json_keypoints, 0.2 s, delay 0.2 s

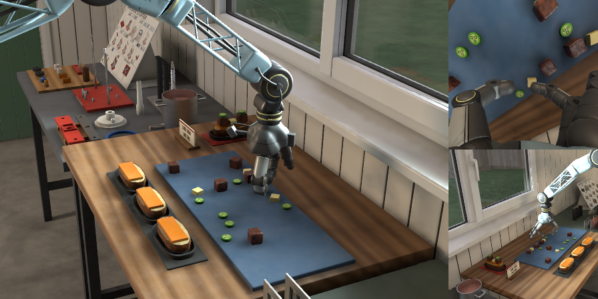R 903 -114 60, 0 1 -100, 75 66 1, 27, tips 0 -27 157, 30 124 158, 0 23 159, -30 119 162. Base. Camera 126 -1288 800, 44 79 -42, 87 -49 0
{"arm": {"points": [902.2, -115.3, 179.8, 885.0, -129.2, 59.5, 920.6, -98.1, 60.1], "thumb": [0.0, -27.5, 157.3], "index": [30.3, 123.7, 157.7], "middle": [0.0, 23.1, 159.2], "ring": [-30.3, 119.3, 161.7]}, "base": [0.0, 0.0, 0.000]}

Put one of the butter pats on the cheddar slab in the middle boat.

{"arm": {"points": [930.8, -111.8, 171.6, 915.9, -127.1, 51.1, 949.1, -92.7, 52.2], "thumb": [0.0, -26.6, 158.3], "index": [30.3, 124.5, 156.9], "middle": [0.0, 24.2, 160.3], "ring": [-30.3, 125.1, 156.7]}, "base": [-0.1, 0.0, 0.000]}
